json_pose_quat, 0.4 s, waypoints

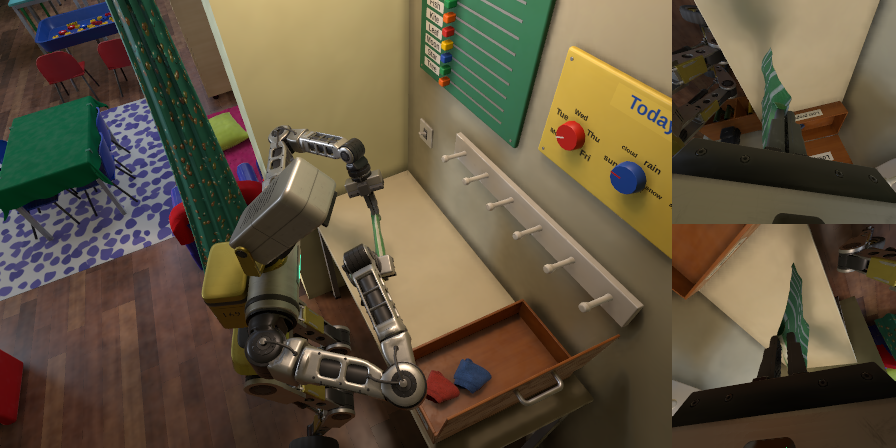R 319 25 306, 25 34 -91, -97 2 -26, 10. L 324 278 306, 24 -34 -91, 97 -2 26, 2. Base. Camera 288 -614 1284, -7 66 -75, 99 -4 -12
{"right": {"position": [0.319, 0.025, 0.306], "rotation": [0.213, -0.698, 0.683, 0.027], "gripper": 0.010}, "left": {"position": [0.324, 0.278, 0.306], "rotation": [0.212, 0.714, 0.667, -0.031], "gripper": 0.002}, "base": [0.000, 0.000, 0.000]}

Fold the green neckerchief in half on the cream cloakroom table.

{"right": {"position": [0.365, 0.024, 0.270], "rotation": [0.230, -0.698, 0.678, 0.011], "gripper": 0.006}, "left": {"position": [0.371, 0.277, 0.269], "rotation": [0.229, 0.714, 0.661, -0.013], "gripper": 0.000}}
